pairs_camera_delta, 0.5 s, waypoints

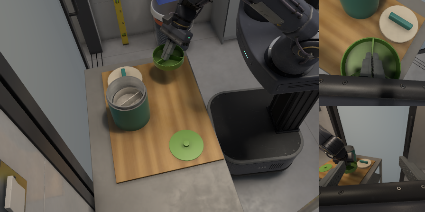R 166 -591 1074, -78 58 -21, -60 -64 47, 110. L 23 -183 1067, -37 78 50, -65 -61 46, 2. Base. Camera 1685, -6 -56 -83

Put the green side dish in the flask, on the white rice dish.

R: position x=+0 y=+0 z=+0 rotation rx=+0.1 ry=+0.0 rz=+0.0 | L: position x=-65 y=+29 z=-103 rotation rx=+0.2 ry=+1.3 rz=+1.4 grip=-2 | base forward=+0 left=+0 turn_left=+0.0
